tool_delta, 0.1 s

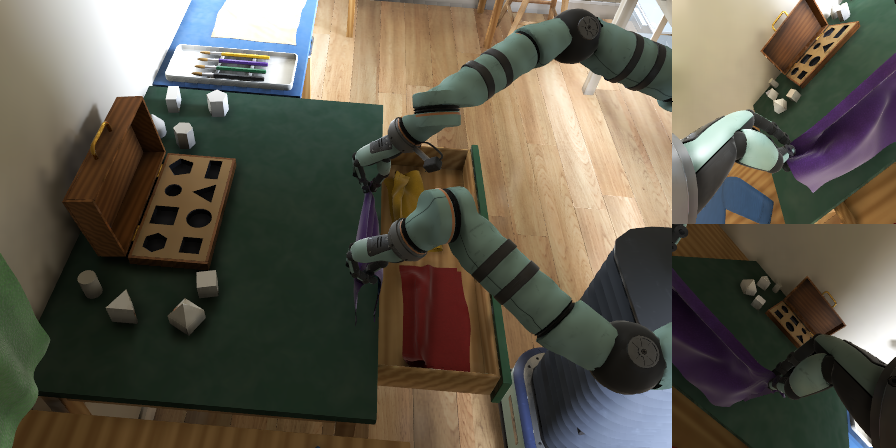R 97 754 737, 0 100 0, -100 0 6, 0, tips 14 30 105, 18 42 106, 3 38 105. L 85 755 532, 0 100 0, 100 0 -6, 0, tips 17 -42 100, 18 -50 104, 5 -26 98. Base. Camera 1728, 4 76 65, 100 -5 0

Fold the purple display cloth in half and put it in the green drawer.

R503497497500500500500t506543472i495470481m502486490 L497502498500500500500t502474481i499523488m500501499
